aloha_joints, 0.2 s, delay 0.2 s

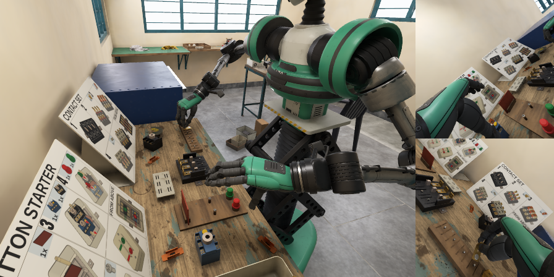R joints 12 77 -38 136 17 -47 57, 407 -207 76, 21 2 -98, 93 29 20, 0, tips 15 40 124, 24 53 125, 6 54 125, -10 40 59, -21 40 54. L joints -23 38 30 124 91 -49 -46, 424 303 157, 45 -31 -84, -68 49 -54, 96, tips 15 12 123, 21 -106 124, 4 -106 125, -13 -107 122, -28 -104 102. Torso joints 283. Base. Camera 607 627 504, -30 -81 -50, -94 33 2
[-0.407, 0.660, 0.516, 2.164, 1.589, -0.854, -0.802, 1.00, 0.015, 0.012, 0.123, 0.021, -0.106, 0.124, 0.004, -0.106, 0.125, -0.013, -0.107, 0.122, -0.028, -0.104, 0.102, 0.208, 1.340, -0.666, 2.378, 0.291, -0.814, 0.992, 0.00, 0.015, 0.040, 0.124, 0.024, 0.053, 0.125, 0.006, 0.054, 0.125, -0.010, 0.040, 0.059, -0.021, 0.040, 0.054, 0.283, 0.000, 0.000, 0.000]

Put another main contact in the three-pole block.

[-0.406, 0.660, 0.516, 2.163, 1.589, -0.854, -0.802, 1.00, 0.015, 0.012, 0.123, 0.021, -0.106, 0.124, 0.004, -0.106, 0.125, -0.013, -0.107, 0.122, -0.028, -0.104, 0.102, 0.446, 1.317, -0.850, 2.292, 0.678, -0.494, 0.214, 0.00, 0.017, 0.057, 0.118, 0.022, 0.044, 0.122, 0.006, 0.047, 0.121, -0.011, 0.042, 0.056, -0.021, 0.041, 0.051, 0.283, 0.000, 0.000, 0.000]
